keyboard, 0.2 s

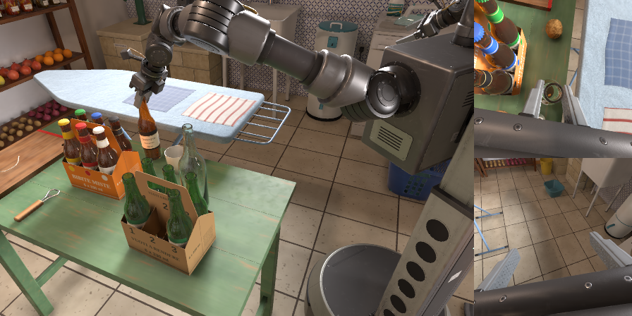R 666 375 1323, -56 57 60, 58 -25 78, 110. L -308 451 919, -46 86 23, 46 0 89, 28. Base. Camera 1460, -1 59 80, 100 2 0

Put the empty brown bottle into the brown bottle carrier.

L> d1 r43 s3 q3 x28
